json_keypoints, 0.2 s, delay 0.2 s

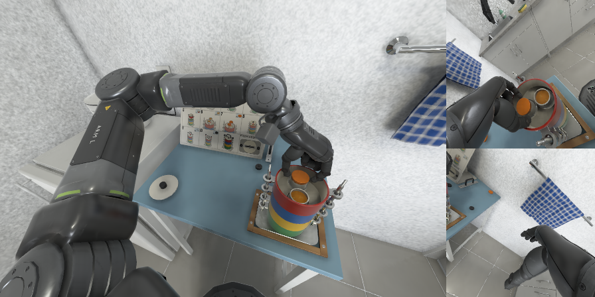R 394 -341 1101, 0 0 -100, 97 26 0, 96, tips 15 -12 123, 21 106 124, 4 106 125, -13 107 122, -28 104 102. L 417 37 982, 0 -1 -100, -23 97 0, 28, tips 15 -16 124, 15 -75 125, 7 -44 64, -10 -42 57, -22 -41 51. Base. Head 34 35. Camera 141 48 1283, 59 46 -66, 55 -83 -8
{"right": {"points": [393.8, -341.7, 1221.1, 338.2, -356.3, 1100.9, 450.3, -326.5, 1101.4], "thumb": [15.0, -12.0, 123.1], "index": [21.1, 105.7, 124.2], "middle": [3.9, 106.3, 125.3], "ring": [-12.5, 106.7, 121.6], "little": [-28.1, 104.4, 102.2]}, "left": {"points": [417.8, 37.5, 1102.0, 411.8, 60.3, 981.9, 423.1, 13.4, 982.1], "thumb": [15.1, -16.4, 124.3], "index": [15.1, -75.2, 125.4], "middle": [6.5, -44.0, 64.1], "ring": [-9.9, -41.8, 57.0], "little": [-22.2, -41.4, 51.4]}, "base": [0.0, 0.0, 0.000], "head": [0.595, 0.604]}

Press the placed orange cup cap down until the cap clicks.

{"right": {"points": [393.7, -341.7, 1221.1, 338.2, -356.3, 1100.8, 450.3, -326.5, 1101.4]}, "left": {"points": [417.0, 38.3, 1115.3, 411.1, 60.4, 995.2, 422.1, 14.9, 995.4], "thumb": [15.6, -17.3, 124.3], "index": [15.1, -75.4, 125.3], "middle": [6.6, -43.4, 73.8], "ring": [-9.9, -40.5, 63.8], "little": [-21.2, -39.9, 57.2]}, "base": [-0.1, -0.2, 0.000]}
